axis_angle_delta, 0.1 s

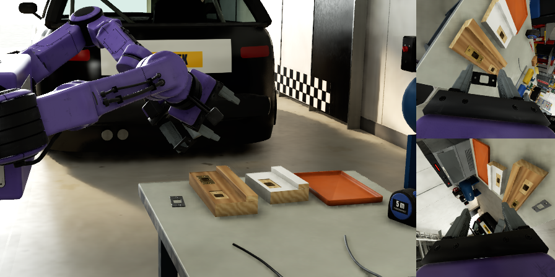R 513 -149 1056, 63 62 -47, -50 -15 -85, 71. L 472 32 970, 51 -41 -76, 41 -66 63, 56. Camera 267 -1461 1316, 16 96 -22, 99 -16 1

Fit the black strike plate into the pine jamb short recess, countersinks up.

right position: 0.7 1.7 -0.7; rotation: 0.70 0.68 -0.20 5.1
left position: 2.1 -1.0 1.3; rotation: -0.93 0.26 0.27 11.1; gripper: 4.6
